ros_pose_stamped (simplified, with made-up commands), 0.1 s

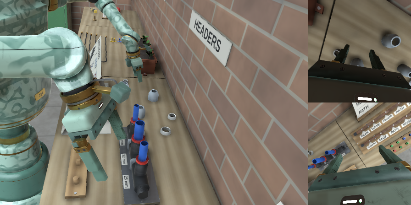R 518 -326 305, 43 -1 -90, 0 -100 1, 110. L 391 479 61, 22 12 -97, 53 -85 2, 61. Base. Camera 630 -683 672, -10 84 -54, 97 19 12
right_pose: {position: {x: 0.5181, y: -0.3264, z: 0.3051}, orientation: {x: 0.976, y: -0.001, z: 0.219, w: 0.005}}
right_gripper: {position: 0.1100}
left_pose: {position: {x: 0.3915, y: 0.4790, z: 0.0613}, orientation: {x: -0.952, y: -0.276, z: -0.125, w: 0.028}}
left_gripper: {position: 0.0607}
base: {forward: 0.0000, left: 0.0000, turn_left: 0.000}

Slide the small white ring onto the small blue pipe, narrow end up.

right_pose: {position: {x: 0.5182, y: -0.3266, z: 0.3049}, orientation: {x: 0.976, y: -0.001, z: 0.219, w: 0.005}}
left_pose: {position: {x: 0.3478, y: 0.5086, z: 0.0469}, orientation: {x: -0.940, y: -0.317, z: -0.119, w: 0.038}}
base: {forward: 0.0000, left: -0.0002, turn_left: 0.000}
